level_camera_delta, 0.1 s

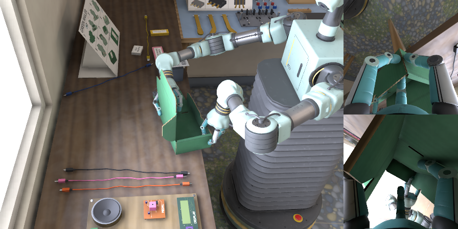R 32 1041 1108, 14 48 -86, 98 7 20, 79, tips 0 -48 147, 40 23 147, -41 24 147. L 189 1055 966, -21 97 -11, -3 -11 -99, 7, tips 0 16 143, 8 -4 140, -8 -3 140. Base. Camera 1892, 2 69 72, 100 -3 0

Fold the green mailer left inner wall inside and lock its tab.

R499518502499500502529t500504500i548506489m499500500 L502500500501498503493t500488494i493509496m508502498 B500500500
